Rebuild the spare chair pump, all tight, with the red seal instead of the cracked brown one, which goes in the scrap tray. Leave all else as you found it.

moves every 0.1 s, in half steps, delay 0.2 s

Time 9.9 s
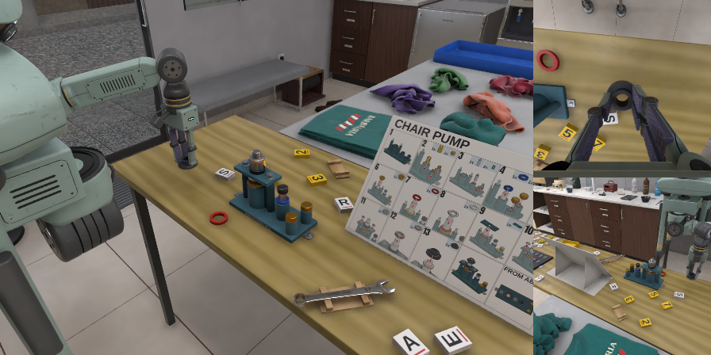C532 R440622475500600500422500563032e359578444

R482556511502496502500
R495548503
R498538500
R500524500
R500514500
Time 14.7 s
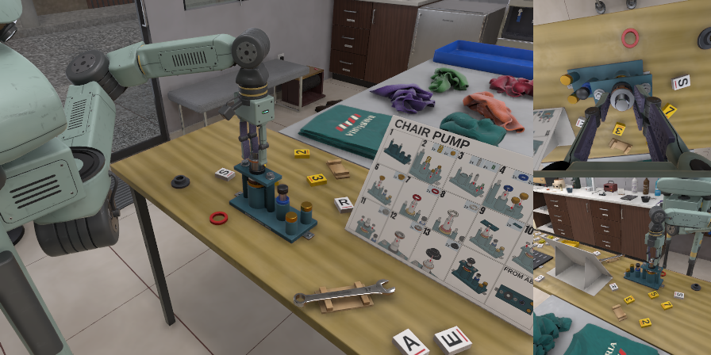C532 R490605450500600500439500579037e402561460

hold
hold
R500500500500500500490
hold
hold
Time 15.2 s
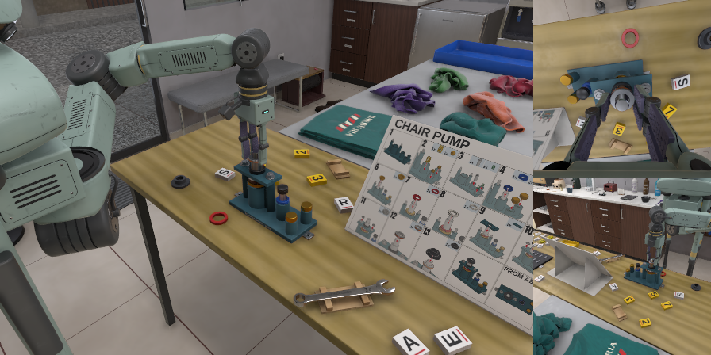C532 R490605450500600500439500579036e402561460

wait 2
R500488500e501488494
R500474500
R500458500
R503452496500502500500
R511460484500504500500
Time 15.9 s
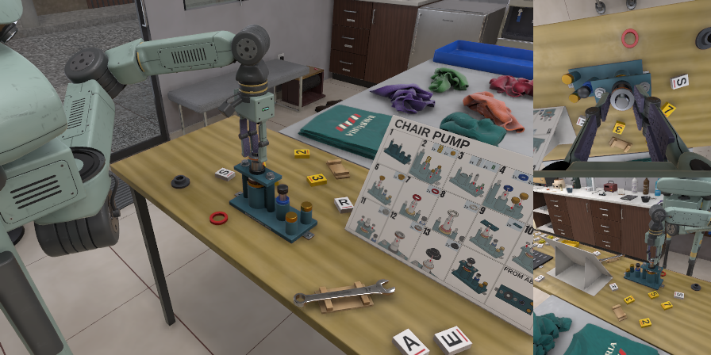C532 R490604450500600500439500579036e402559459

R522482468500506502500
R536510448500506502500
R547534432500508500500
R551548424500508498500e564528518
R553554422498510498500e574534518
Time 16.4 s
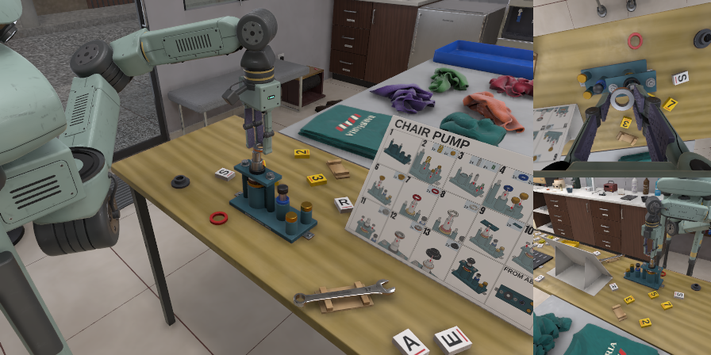C532 R495596443499600500442500581036e409555458

R556558419498510500500e580524509
R556556421500510500500
R554558421500510500500
R551560424498510498500
R550566428498510498500
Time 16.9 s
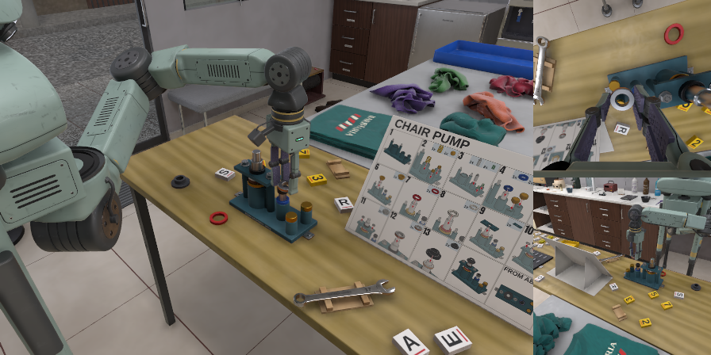C532 R508609425499600500448499585036e428560461

R547568432500508498500
R539574444500508500500
R528574460498508500500
R514566480498506498500
R503556493
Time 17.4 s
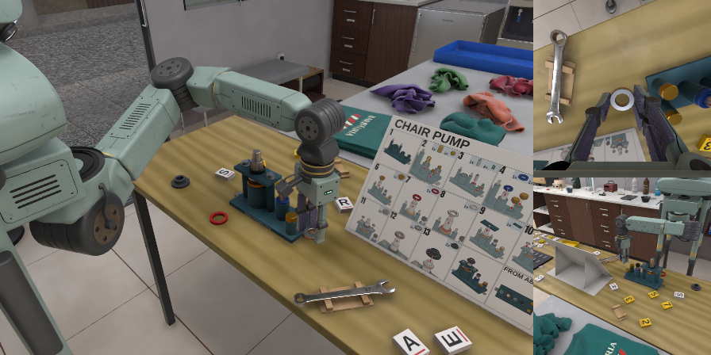C532 R522628404499600501456499590036e449566457

R500538500
R500524500500500500515
hold
R500508502
hold
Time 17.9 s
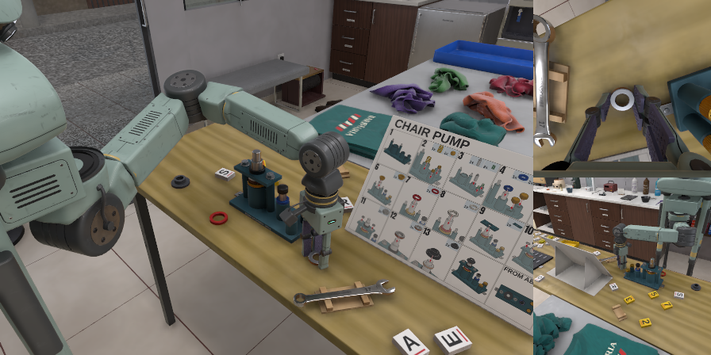C532 R523641401500600500459500591037e453572458

hold
hold
hold
hold
R500494502
R500482502
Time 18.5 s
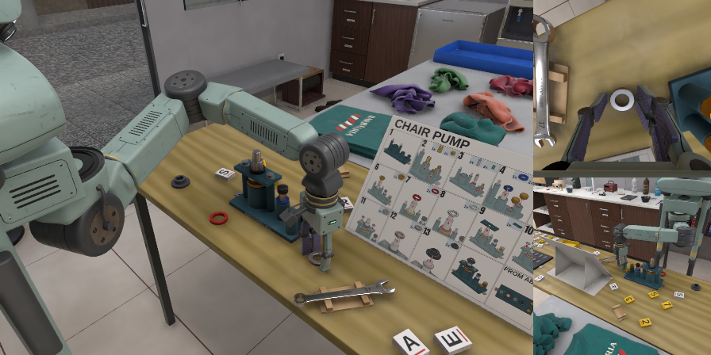C532 R524641401500600500459500591050e453572458

R500468500
R500462498500502500500
R503462484500506500500
R506468469500510500500
R511474443500516500500
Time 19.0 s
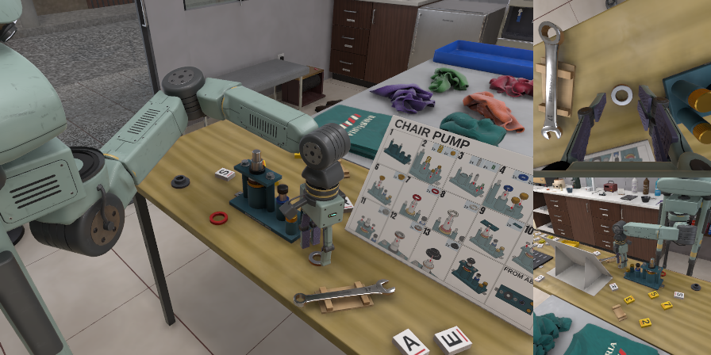C532 R524635401500600500459500591052e453570457

R514478423500522500482
R516482415500524500500e559484458
R516486415500522500500
R513496429500518500500
R510506449500514500500
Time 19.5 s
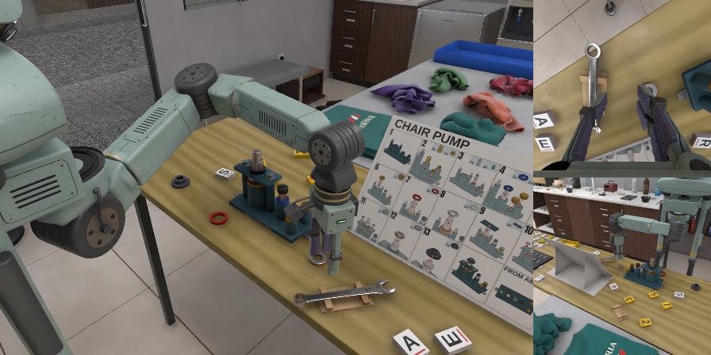C532 R526628386500600500474500597045e463566450

R505514472498510500500
R502516488
R501512496
R500504498500500500500
hold
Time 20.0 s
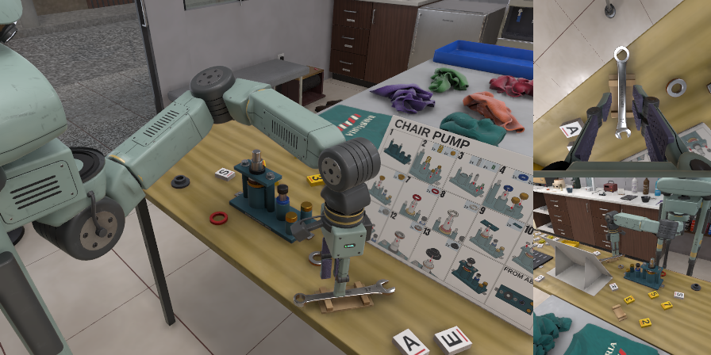C532 R529630374500600500485500599034e472566444

hold
hold
R508506501
R515512505
R519522506500498500500
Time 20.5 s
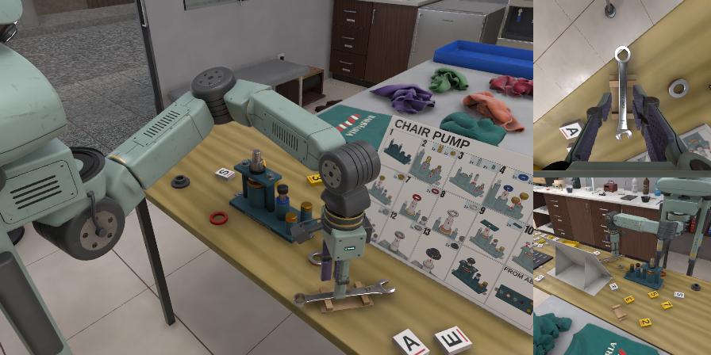C532 R529630374500600500486500599034e472567444

R521530506
R516528503
R506518501
R500508500
hold
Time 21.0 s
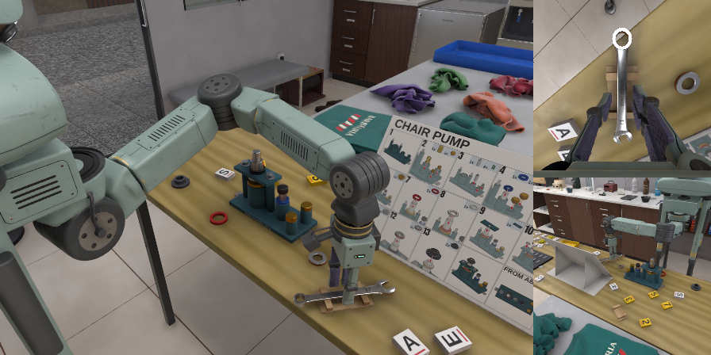C532 R533636375500600500485500599034e474570443

hold
R500500500500500500475
hold
hold
hold
hold
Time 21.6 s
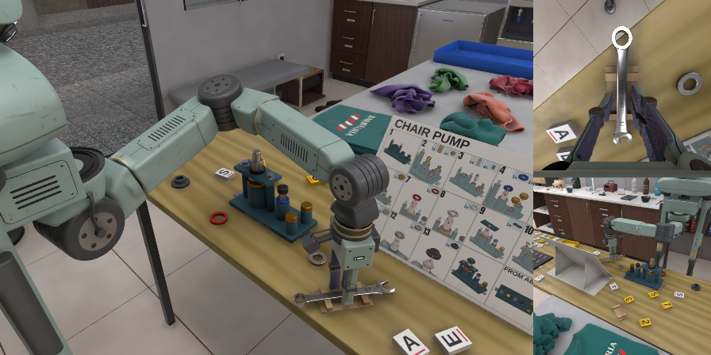C532 R533637375500600500485500599026e475570443

hold
hold
hold
hold
hold
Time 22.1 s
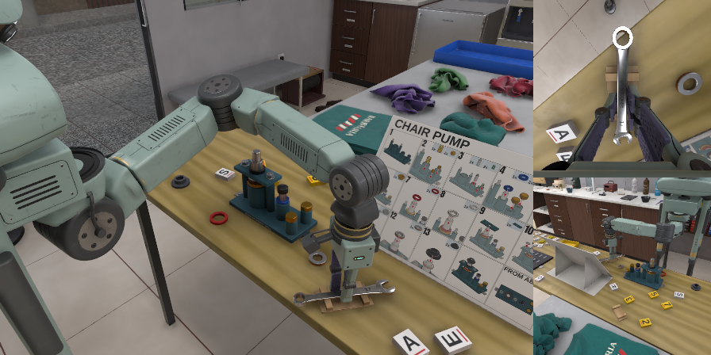C532 R533637375500600500485500599016e475570443

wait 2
R500488500
R500476500500498500500
R498472502500486500500
R495474505500474500500
R490474508500466500500
R487476514500462500500e486494510
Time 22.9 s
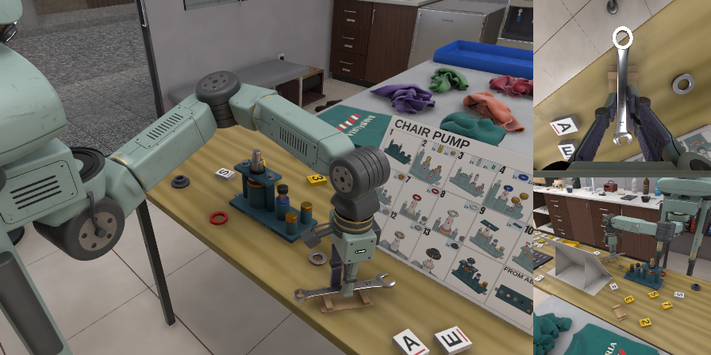C532 R533633375500600500478500598016e474568443

R485480515500462500500e487510516
R485484517500460500500e483506517
R485486517500462500500
R483484517500462500500
R482486519500462502500e477492512
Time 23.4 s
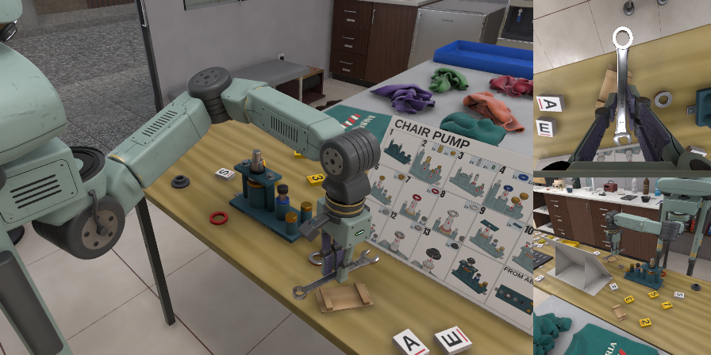C532 R529627379500600500446500584016e470567446

R484486519500462502500e482514519
R482488519500460500500e483514517
R482488519502460500500
R482488519500460500500
R482488519500462500500
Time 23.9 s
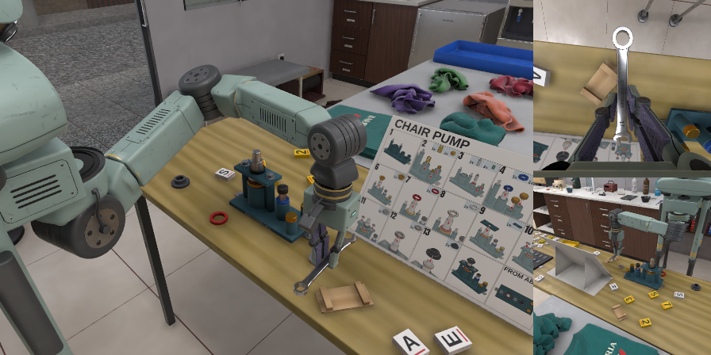C532 R525624384500600500420500559016e464567450

R480488521500462500500
R480490519500462500500e477502514
R482490519500462502500e483518517
R482490519500462502500e481508513
R482490521500462500500
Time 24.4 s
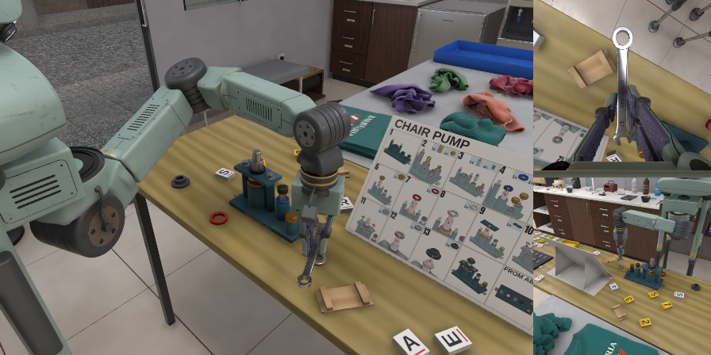C532 R520621389500600500404500527016e457564453

R480490519500460500500
R482490521500460500500
R482490521502462500500
R480490519502462500500e479510512
R480490519500460500500e481520515
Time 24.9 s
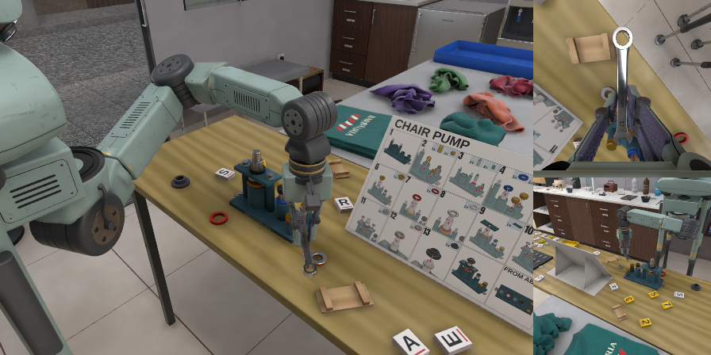C532 R515618394500600500400500492016e450563456

R482490521500462502500e475506512
R482490521500462502500
R480490519500462500500
R482492519500462500500
R482490521500460500500e468494506
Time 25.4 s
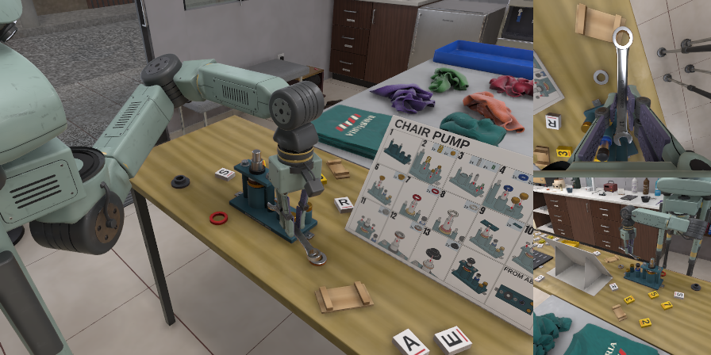C532 R510616400500600500410500457016e443563459

R482490519500462500500e479516512
R480490521500462500500e478514510
R482492521502462500500e473498505
R480490521502460500500e467484500
R480490519500460500500e466482498
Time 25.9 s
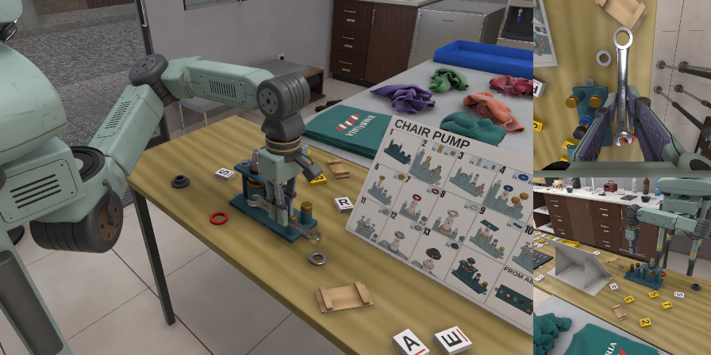C532 R505614405500600500430500428016e435564461

R482490519500462500500
R482492521500462502500
R480490521500462502500e474510507
R480490519500462500500e478518510
R482492519500462500500e473506505
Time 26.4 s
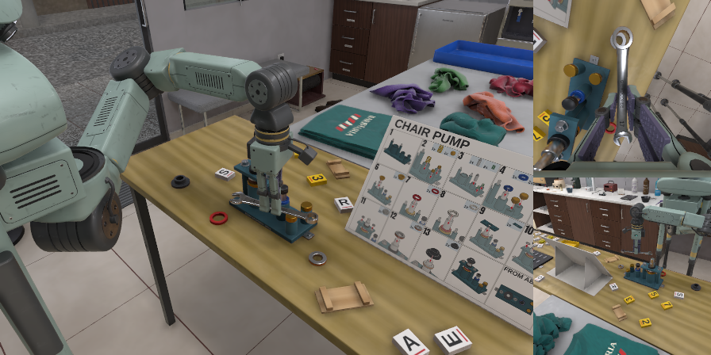C532 R500611410500600500461500408016e426560460

R482492521500460500500
R480492521500460500500
R480490521500462500500
R482490519500462500500
R482492519500462502500e475502501
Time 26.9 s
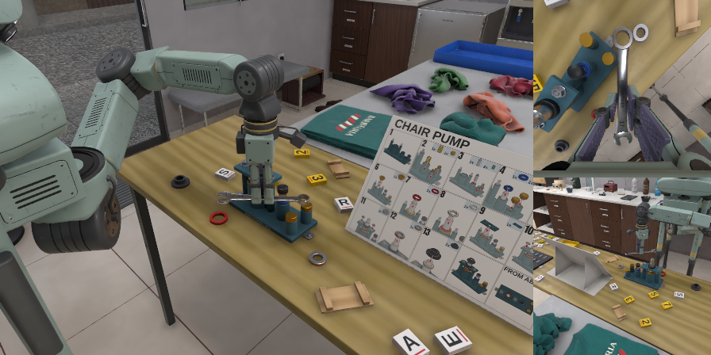C532 R494609415500600500496500400016e418560461

R482492519500462502500e480518508
R482492521500460500500e475510503
R480492521502460500500e467492494
R480492521502462500500e465486489
R480494521500462500500
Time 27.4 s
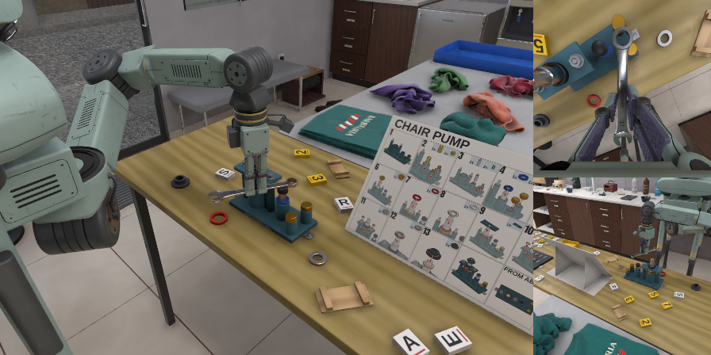C532 R490607420500600500528500404016e411561461

R482496521500460500500
R482502519500462500500e472498495
R483508515500464500500e482520507
R488514512500472500500e490524508
R495514507500482500500e495512503
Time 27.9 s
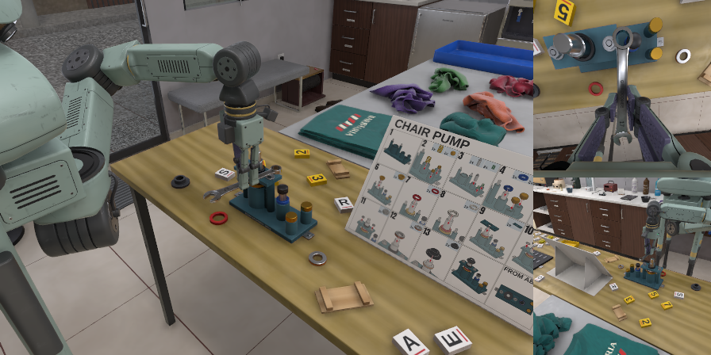C532 R484606426500600500563500422016e402558459

R500508502500492502500
hold
hold
hold
hold
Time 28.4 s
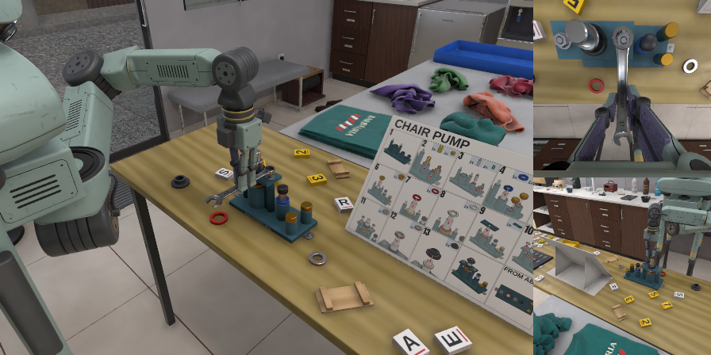C532 R483609427500600500571500430016e400561460

R500504498500498498500
R503508496500496498500
R503506496500496500500
R500504498
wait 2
R500504500
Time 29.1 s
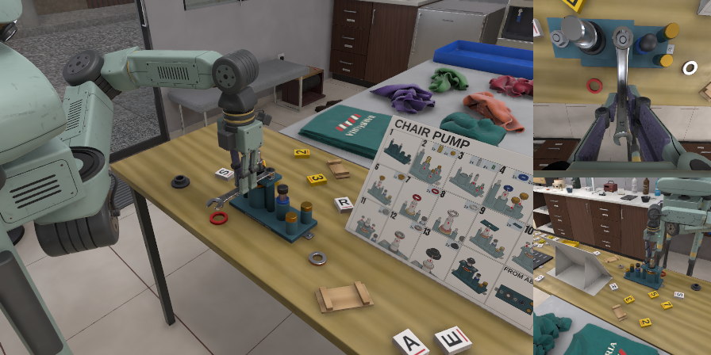C532 R484610427500600500573500432016e400561460

hold
hold
R500504500
hold
hold
R500506500
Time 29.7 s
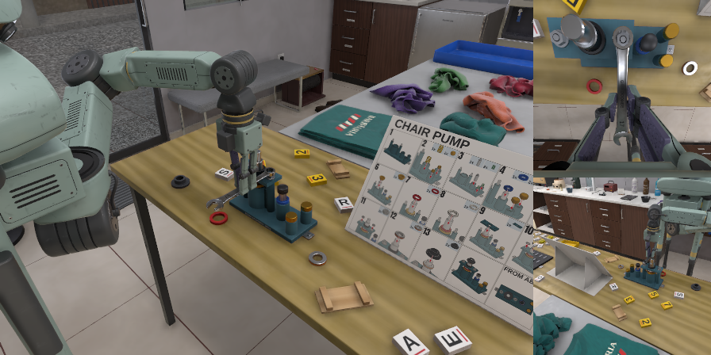C532 R484610427501600501573500431016e400561460

hold
hold
hold
R502504498498496502500
R505502497498492502500
R505500495498490502500
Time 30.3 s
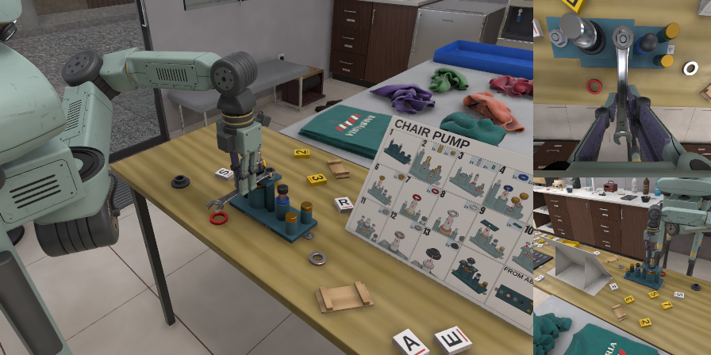C532 R484611427501600501573500431016e400561460

R505500495500490502500
hold
hold
hold
R500500498
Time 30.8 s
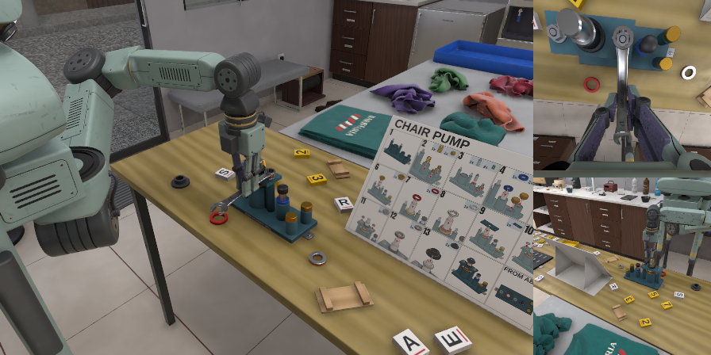C532 R485611426500600501577500436016e401559459

R500502500
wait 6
R502502498498494500500
R505502495498492500500
R503502496498492502500
R501502496498496502500
R500502498
hold
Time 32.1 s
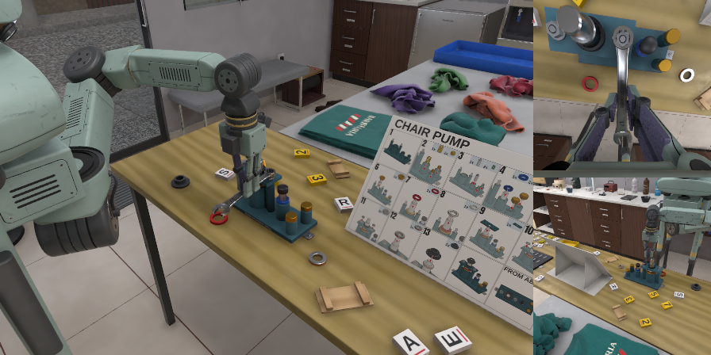C532 R486611425501600501580500439016e402559459

R500502500
hold
hold
R498502500
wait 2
R500502500
hold
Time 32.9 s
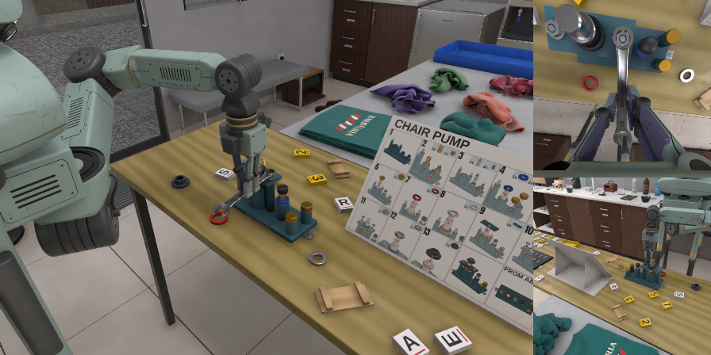C532 R486611425501600500580500440016e402559459

hold
R502502498500496502500e507508505
R505502495498492502500e513514508
R503500496498492502500e512520510
R500502498e510524512
R500502498e507514507
Re506506503
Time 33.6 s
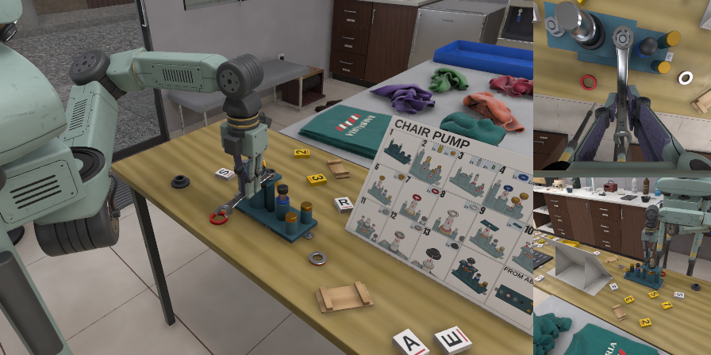C532 R486611425501600501582500443016e403561460

R500502500
hold
hold
R498502500
hold
hold
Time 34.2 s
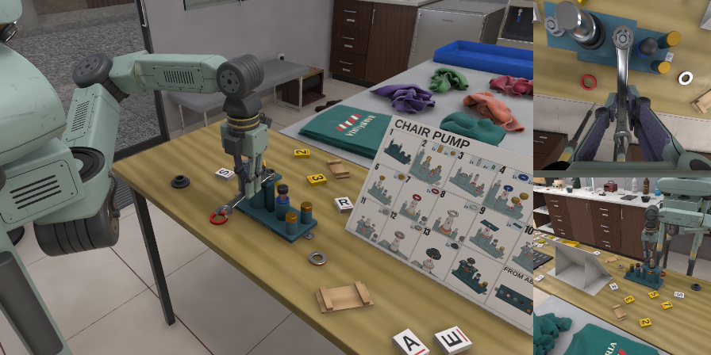C532 R486611425500600501582500443016e404563461

hold
R500502500
R500504498500498500500
R507506493500486500500
R514504490498474502500
R518502489498470502500
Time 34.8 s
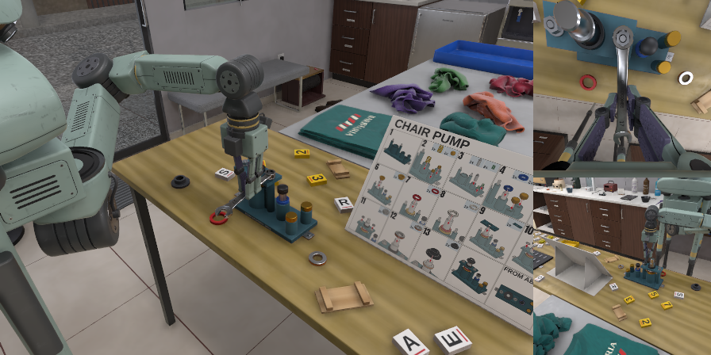C532 R486612425501600500582500443016e404563461

R520504490498468502500e528500503
R522504490496468501500e532518512
R522502492496468501500e527510507
R522500492498468500500e522496500
R520500493498472500500e522502502
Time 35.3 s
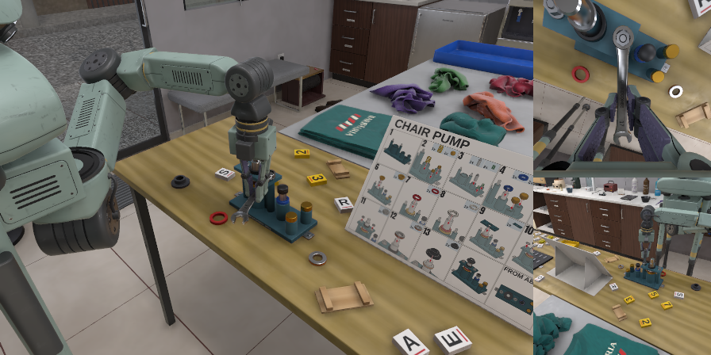C532 R491612422500600501594500466016e410561461

R513500496498482500500e515508505
hold
hold
hold
R496500499500502500500
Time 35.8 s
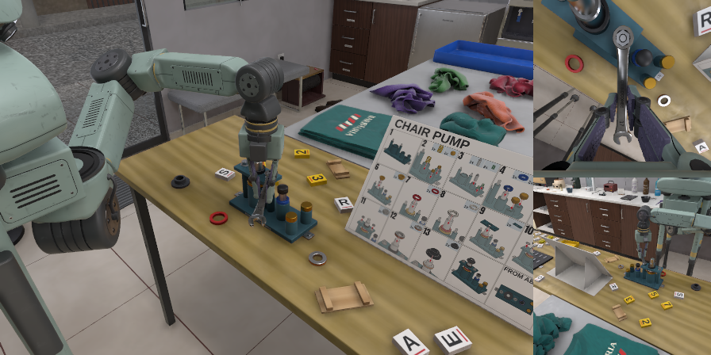C532 R495612421500600500599500484016e415561461

R494498499500506500500
R496488499498506500500
R498476500
R498466500500504500500
R498460502502508500500
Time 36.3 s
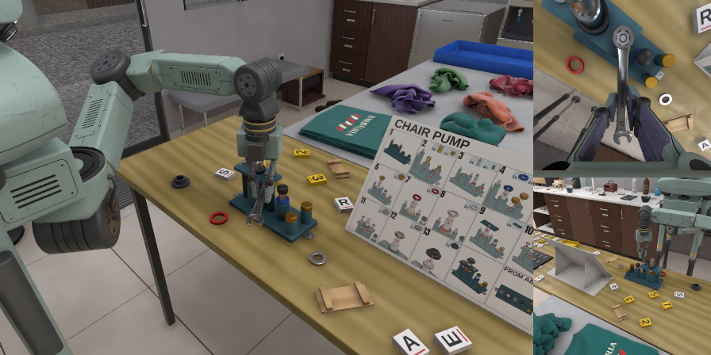C532 R494612421500600500598500481016e414562462

R492448509500516500500
R481440515500522500500
R462450529500526500500
R444468547500528500500e450530507
R430486558500532502500e424532502
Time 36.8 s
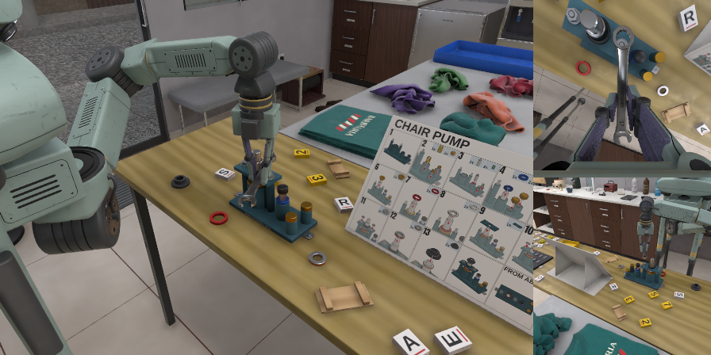C532 R492599423501600500596499471016e412559460

R423502563500534502500e408520489
R426516559502532502500e400508477
R435528551502530500500e409506473
R455546534500528500500e433510477
R474556521500524500500e461522491
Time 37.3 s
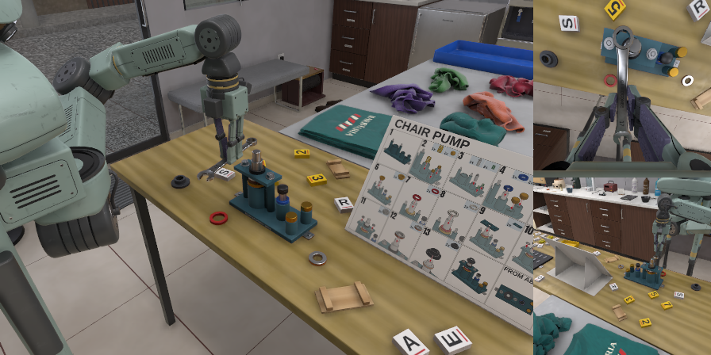C532 R476596436501600500585499447016e391565459

R490548510500516500500e482520499
R497530504500508500500e491504496
R498514500e495494495
hold
R500500500500500500500
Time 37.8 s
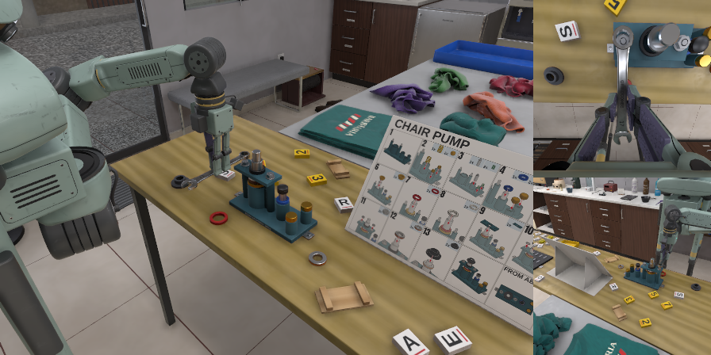C532 R468608443500600500572499431016e381568456

hold
hold
R500502500
R500508500
R500508500
R500504500
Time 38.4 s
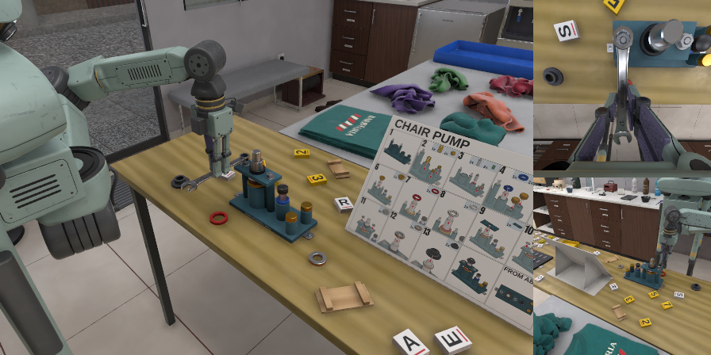C532 R468609443500600500572500430016e380568456

R500502500
hold
R500502500
hold
R500502500
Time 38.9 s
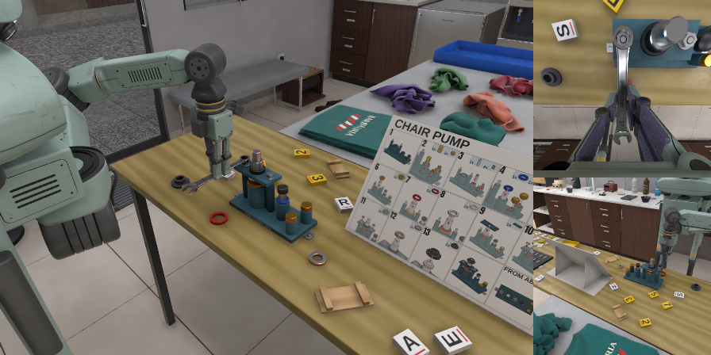C532 R468610443500600500572500430016e380569456

hold
hold
R500500500
R500502500
hold
hold
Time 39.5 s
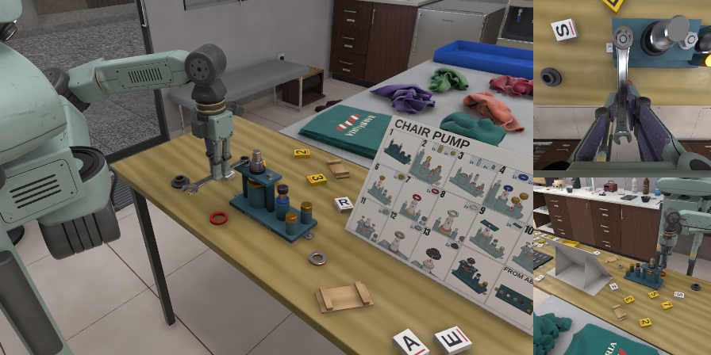C532 R468611443500600500572500430016e380569456

hold
R500502500
R500506498500498500500
R507506493500488500500
R512502488500476500500
R517500487500470500500
R519500487500468500500
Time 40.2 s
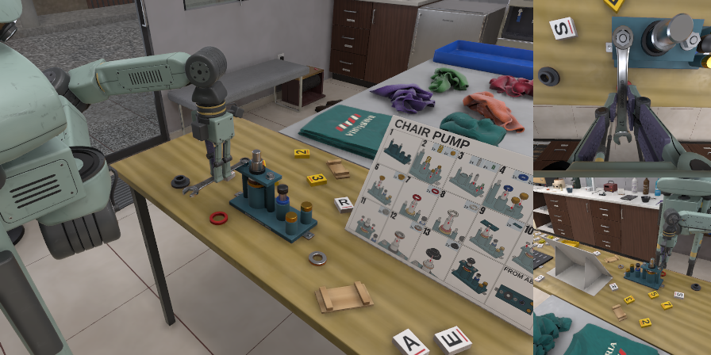C532 R468612442500600500574500433016e380569456

R519498487500470500500
R521498488500468500500
R520498490500468500500
R518500491500472500500e521496506
R511500496500484500500e515508509
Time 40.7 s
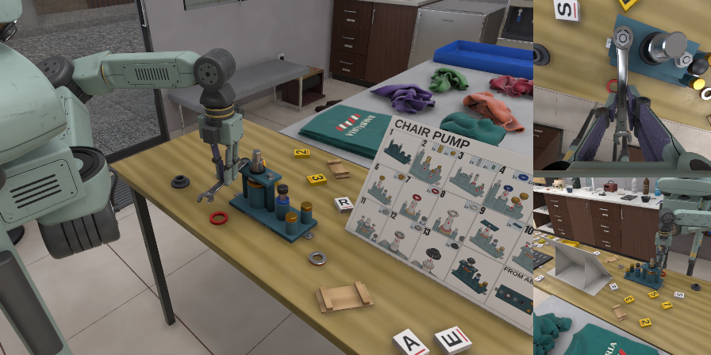C532 R473612439500600500590500456016e385562455

Re507508505
hold
R500500500500500500500
hold
R496498499500504500500
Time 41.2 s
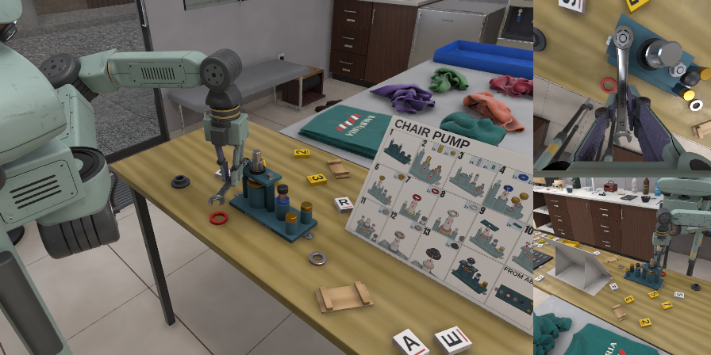C532 R476612438500600500595500468016e388561456

R494494501500508500500
R496484501
R498474502500502500500
R498470512500502500500
R495474528500506500500
R492490553500510500500
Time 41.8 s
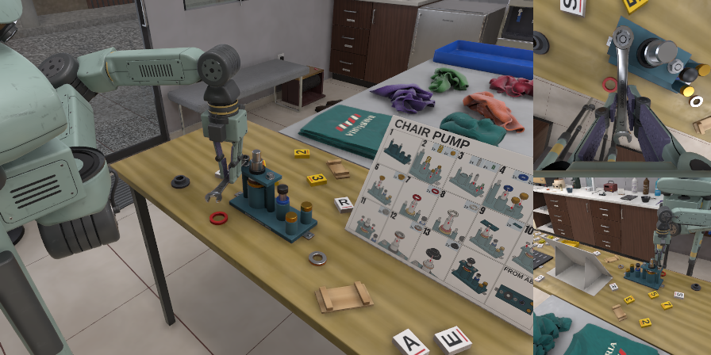C532 R475609438500600500594500465016e387561456

R488508575500512500500
R485522593500514500500
R481528602502516500500
R480534608502516500500
R482536608502516500500e489520502
